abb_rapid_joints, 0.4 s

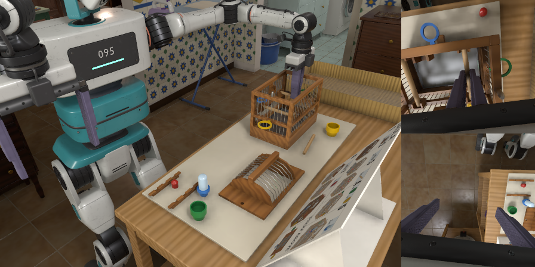R joints 121 51 -92 99 114 -108 52, 420 -260 319, 0 0 -100, 0 100 0, 128. L joints 118 83 -119 82 93 -89 4, 400 581 122, 0 0 -100, -12 99 0, 10. Torso joints 345. Base. Camera 968 -373 670, -64 54 -55, 67 74 -5
T_ROB_R: MoveAbsJ [121.3,51.1,-92.5,99.4,113.7,-108.0,51.6], vmax, fine, tool0;
T_ROB_R: g_MoveTo 128.0;
T_ROB_L: MoveAbsJ [118.0,83.3,-119.5,81.5,93.3,-88.9,4.5], vmax, fine, tool0;
T_ROB_L: g_MoveTo 9.8;
Set_torso [344.8];
Set_base [0.0,0.0,0.0];

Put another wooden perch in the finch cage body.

T_ROB_L: MoveAbsJ [118.0,83.4,-119.5,81.6,93.3,-88.9,4.5], vmax, fine, tool0;
T_ROB_L: g_MoveTo 20.8;
Set_base [-0.2,0.0,0.0];
